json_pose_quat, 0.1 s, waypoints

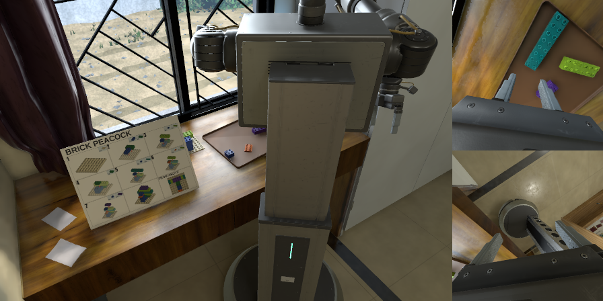R 251 -313 217, -35 1 -94, -87 -37 32, 110. L 560 193 88, -1 0 -100, -47 -88 1, 48. Base. Camera -810 65 924, 77 15 -63, 15 -99 -5
{"right": {"position": [0.251, -0.313, 0.217], "rotation": [0.098, 0.815, -0.551, -0.150], "gripper": 0.110}, "left": {"position": [0.560, 0.193, 0.088], "rotation": [0.003, 0.971, -0.241, -0.003], "gripper": 0.048}, "base": [0.000, 0.000, 0.000]}

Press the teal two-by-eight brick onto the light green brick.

{"right": {"position": [0.251, -0.314, 0.216], "rotation": [0.098, 0.816, -0.550, -0.150]}, "left": {"position": [0.604, 0.146, 0.071], "rotation": [0.000, 0.929, -0.371, 0.001]}, "base": [0.000, 0.000, -0.001]}
